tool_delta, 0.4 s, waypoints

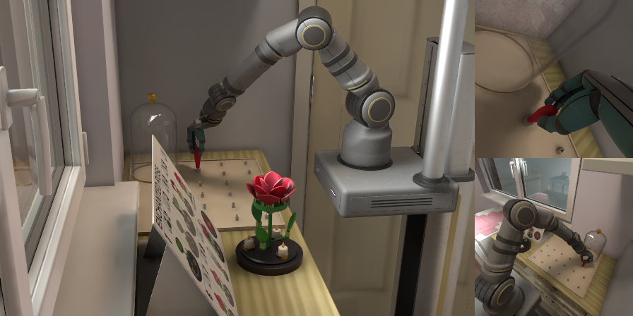R -111 636 1655, 0 100 0, -61 0 79, 17, tips 13 24 105, 18 54 106, 3 54 106. Base. Camera 711, 0 37 93, 100 -1 0

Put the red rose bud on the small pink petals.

R500500500500500500484t501511497i499491497m500496498 B500500500
